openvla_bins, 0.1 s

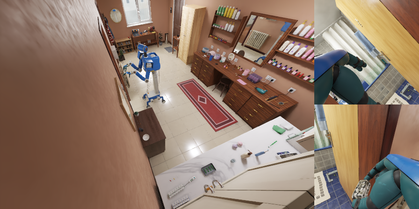R -740 -777 2378, -28 91 30, -84 -38 38, 30, tips 15 15 125, 15 74 125, 6 45 63. L -638 -597 2199, -49 57 66, 87 28 41, 96, tips 15 12 123, 21 -106 124, 4 -106 125. Base. Camera 1570, -6 -63 -77

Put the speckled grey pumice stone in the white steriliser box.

128 128 128 128 128 128 40 128 128 128 128 128 128 128 128 128 128 128 128 128 128 128 255 128 128 128 128 128 128 128 128 128 124 130 129
